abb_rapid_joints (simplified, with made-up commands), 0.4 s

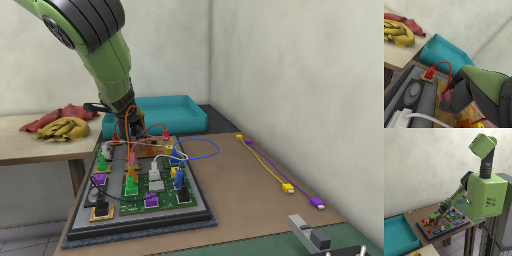R joints -46 57 113 -18 55, 318 -357 63, 17 3 -98, 98 8 18, 17, tips 17 24 124, 15 69 125, 6 44 75, -10 40 66. Torso joints 786. Base. Camera -404 -667 359, 94 15 -32, 15 -99 -1
MoveAbsJ [-45.6,57.5,113.0,-18.1,54.5], v10, fine, tool0;
g_MoveTo 17.4;
Set_thumb [17.5,23.8,124.0];
Set_index [15.1,68.8,125.1];
Set_middle [5.9,43.7,74.8];
Set_ring [-9.9,40.0,65.9];
Set_torso [785.8];
Set_base [0.0,0.0,0.0];

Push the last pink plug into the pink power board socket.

MoveAbsJ [-43.9,55.7,120.5,-33.1,35.2], v150, fine, tool0;
g_MoveTo 15.3;
Set_thumb [15.5,25.8,123.9];
Set_index [15.0,68.0,125.2];
Set_middle [5.6,43.5,76.7];
Set_ring [-9.9,40.0,66.1];
Set_torso [782.7];
